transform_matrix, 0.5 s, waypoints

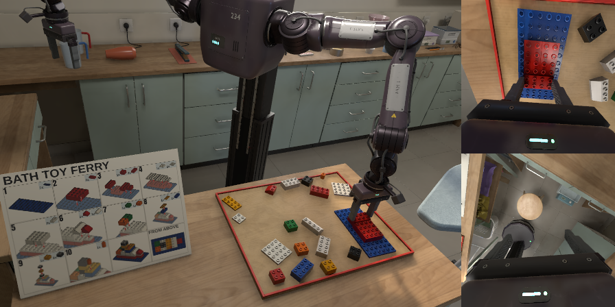R 512 -368 362, 0 0 -100, 0 -100 0, 110. L 170 610 51, 0 0 -100, 82 -58 0, 57. Base. Camera 1053 685 779, -68 -46 -57, -60 79 8
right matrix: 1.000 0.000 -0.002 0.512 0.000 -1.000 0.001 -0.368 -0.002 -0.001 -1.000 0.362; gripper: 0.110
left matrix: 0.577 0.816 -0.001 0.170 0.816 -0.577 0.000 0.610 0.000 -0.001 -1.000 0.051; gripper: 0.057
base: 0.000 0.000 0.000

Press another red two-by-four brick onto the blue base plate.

right matrix: 1.000 0.000 -0.001 0.512 0.000 -1.000 0.002 -0.371 -0.001 -0.002 -1.000 0.361
left matrix: 0.577 0.817 0.001 0.170 0.817 -0.577 0.003 0.609 0.003 -0.001 -1.000 0.036; gripper: 0.051
